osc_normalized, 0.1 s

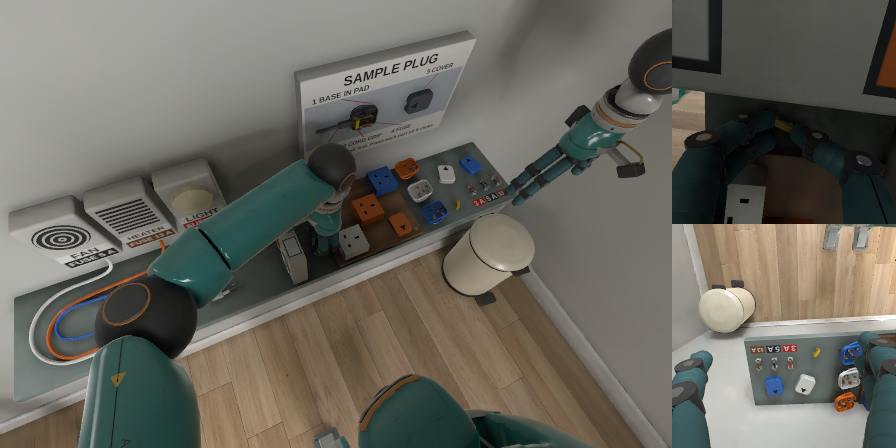R 396 -409 174, -1 -1 -100, -5 100 -1, 126, tips 0 -75 146, 12 74 147, -12 74 147. L 496 -2 18, 2 10 -99, 99 15 3, 12, tips 0 14 145, 12 -15 147, -12 -15 146. Base. Camera 212 94 633, 43 -21 -88, -35 -93 5

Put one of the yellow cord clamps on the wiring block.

[0.000, 0.000, 0.000, 0.000, 0.000, 0.000, -1.00, 0.000, 0.000, 0.000, 0.000, 0.000, 0.000, 0.000, 0.000, 0.000, -0.002, 0.000, 0.041, 0.000, 0.000, 0.000, 1.00, 0.000, 0.000, 0.000, 0.000, 0.000, 0.000, 0.000, 0.006, 0.000, 0.000, 0.000, 0.000]
